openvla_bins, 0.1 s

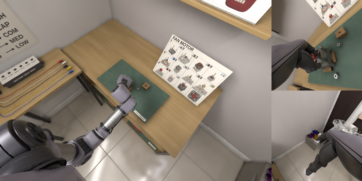R 430 385 463, 12 14 98, 94 32 -16, 96, tips 15 -12 123, 26 105 124, 5 106 125, -16 106 122, -40 102 103. L -76 -31 833, -28 20 94, -38 87 -30, 2, tips 15 -34 124, 21 -59 126, 5 -44 71, -11 -40 63, -27 -38 57. Base. Head 43 63. Camera 834, 0 -45 -89

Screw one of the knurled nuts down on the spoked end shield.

128 128 128 128 128 128 255 128 128 128 128 128 128 128 128 128 128 128 128 128 128 128 128 128 128 128 130 131 0 128 128 128 128 128 128 128 128 127 128 128 128 128 128 127 128 128 128 128 128
